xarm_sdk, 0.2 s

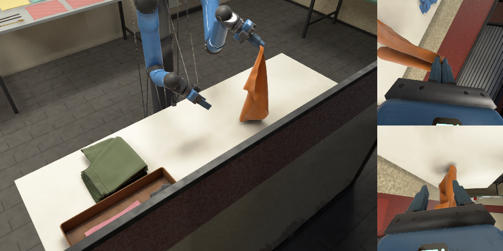R 491 -219 239, 40 60 -70, -91 38 -19, 60. L 575 52 486, 74 39 -54, 48 25 84, 6. Base. Camera 1312 -1109 1246, -52 50 -69, 69 72 0
right.set_servo_cartesian([490.7, -218.7, 238.8, -165.1, 43.8, -102.4])
right.set_gripper_position(541)
left.set_servo_cartesian([575.5, 51.5, 486.0, 122.9, -0.3, 117.3])
left.set_gripper_position(56)
base.move(0.0, 0.0, 0.0)

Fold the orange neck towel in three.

right.set_servo_cartesian([477.2, -208.6, 255.2, -165.9, 52.1, -106.5])
left.set_servo_cartesian([572.0, 56.9, 514.0, 119.1, 0.1, 121.4])
left.set_gripper_position(68)
base.move(0.0, -0.1, 0.0)
